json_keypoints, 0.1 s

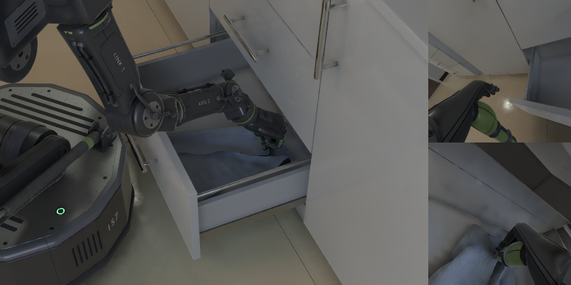R 368 -478 131, 2 -1 -100, 51 -86 2, 0, tips 15 40 125, 16 52 126, 6 44 68, -10 40 60, -21 40 54. L 358 -34 394, 0 0 -100, -100 0 0, 96, tips 15 12 123, 21 -106 124, 4 -106 125, -13 -107 122, -28 -104 102. Camera -762 -859 1420, 62 29 -73, 41 -91 -2
{"right": {"points": [366.4, -476.4, 251.5, 363.2, -469.4, 131.3, 373.5, -486.6, 131.7], "thumb": [15.0, 40.3, 125.4], "index": [16.4, 52.3, 125.8], "middle": [6.4, 43.5, 67.9], "ring": [-9.7, 40.0, 60.2], "little": [-20.7, 40.0, 54.5]}, "left": {"points": [357.8, -34.2, 513.5, 300.0, -33.9, 393.4, 416.0, -34.0, 393.6], "thumb": [15.0, 12.0, 123.1], "index": [21.1, -105.6, 124.2], "middle": [4.0, -106.2, 125.3], "ring": [-12.6, -106.9, 121.5], "little": [-28.2, -104.4, 102.2]}}

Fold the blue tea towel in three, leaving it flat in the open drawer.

{"right": {"points": [355.8, -464.8, 277.2, 355.3, -463.7, 156.8, 365.9, -481.2, 158.3], "thumb": [17.2, 62.4, 116.6], "index": [20.4, 31.2, 117.3], "middle": [6.4, 43.5, 65.7], "ring": [-9.8, 40.5, 57.5], "little": [-20.8, 39.9, 52.9]}, "left": {"points": [357.7, -34.0, 513.8, 299.8, -33.9, 393.8, 415.8, -33.9, 393.9]}}
